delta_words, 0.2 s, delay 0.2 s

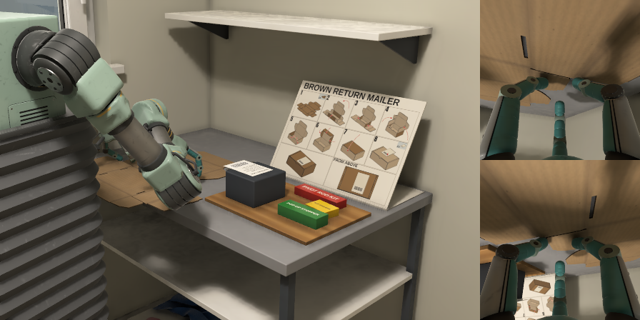R -142 566 1542, 39 86 32, -5 -33 94, 44, tips 0 -31 147, 26 15 147, -26 15 147. L -354 566 1768, 34 86 37, -94 33 9, 44, tips 0 31 147, 26 -15 147, -26 -15 146. Base. Camera 592, 0 31 95, 100 -1 0

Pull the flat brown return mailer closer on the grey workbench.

R right 1 up 11 near 6 tipaway 0 open 3t500497501i500500500m500500500 L left 5 up 11 near 1 tipaway 0 open 3t500503501i500500500m500500500 B500500500
